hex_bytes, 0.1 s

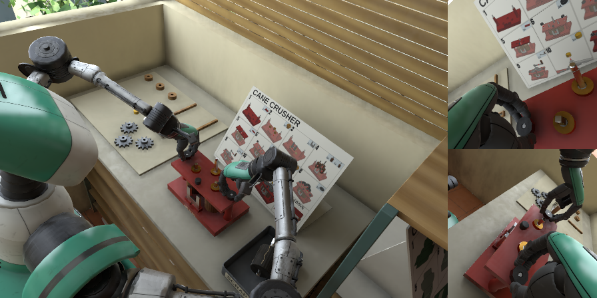R 88 708 568, -1 100 -1, -76 1 65, 22, tips 15 29 124, 24 65 126, 6 66 125, -10 40 60, -21 40 55. L -51 710 721, -1 100 -1, -58 -2 -82, 21, tips 17 -28 124, 24 -63 125, 7 -64 125, -10 -40 61, -21 -39 55. Base. Camera 846, 6 68 73, 100 -9 0

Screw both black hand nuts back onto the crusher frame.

8008008007FA7FCA78EC68008008008008008008008008008008067F47FE80B7EC8068017FF7FB7F9A80F038008008008008008008008008008017FA7EC800800800800800800
